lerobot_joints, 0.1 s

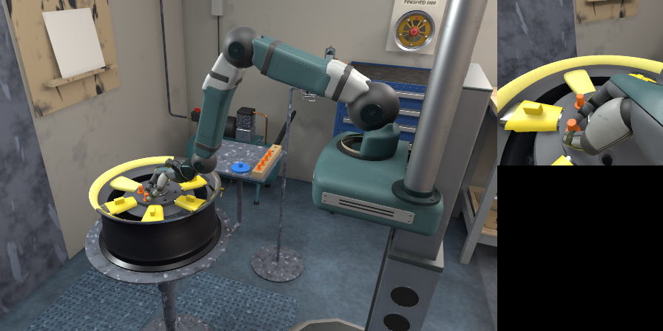R joints -3 65 101 -41 59, 685 72 57, 43 54 -72, 77 -64 -1, 9, tips 16 29 124, 15 61 126, 7 45 63. Torso joints 725. Base. Camera 1 873 698, 34 -82 -46, -92 -40 2
{"j1.pos": -3.2, "j2.pos": 65.4, "j3.pos": 101.3, "j4.pos": -40.9, "j5.pos": 58.5, "grip.pos": 9, "thumb_x.pos": 15.9, "thumb_y.pos": 29.1, "thumb_z.pos": 124.4, "index_x.pos": 15.4, "index_y.pos": 60.9, "index_z.pos": 125.9, "middle_x.pos": 6.8, "middle_y.pos": 44.8, "middle_z.pos": 62.6, "t1.pos": 725.2, "forward.pos": 0.0, "left.pos": 0.0, "turn_left.pos": 0.0}

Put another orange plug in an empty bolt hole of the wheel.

{"j1.pos": -3.3, "j2.pos": 65.4, "j3.pos": 101.3, "j4.pos": -40.9, "j5.pos": 58.6, "grip.pos": 16, "thumb_x.pos": 14.9, "thumb_y.pos": 25.9, "thumb_z.pos": 124.4, "index_x.pos": 14.7, "index_y.pos": 68.7, "index_z.pos": 125.0, "middle_x.pos": 6.8, "middle_y.pos": 43.6, "middle_z.pos": 68.9, "t1.pos": 725.2, "forward.pos": 0.0, "left.pos": 0.0, "turn_left.pos": 0.0}
